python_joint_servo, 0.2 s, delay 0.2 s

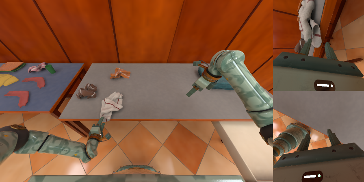R joints 47 47 -26 106 116 -138 47, 484 -317 1004, 14 11 -98, 64 -77 0, 59. L joints 52 42 -123 99 -16 -94 72, 415 244 756, 93 -1 -36, -36 0 -93, 46. Torso joints 355. Base. Head 0 48. Camera 139 0 1390, 67 0 -74, 0 -100 0
right.servo_j([0.819, 0.824, -0.450, 1.846, 2.032, -2.407, 0.816])
right.gripper.move(0.059)
left.servo_j([0.903, 0.741, -2.154, 1.724, -0.271, -1.644, 1.253])
left.gripper.move(0.046)
torso.move(0.355)
base.move(0.000, 0.000, 0.000)
head.move(-0.001, 0.835)

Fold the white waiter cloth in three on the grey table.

right.servo_j([0.818, 0.823, -0.450, 1.845, 2.031, -2.406, 0.815])
left.servo_j([0.873, 0.743, -2.145, 1.721, -0.294, -1.677, 1.272])
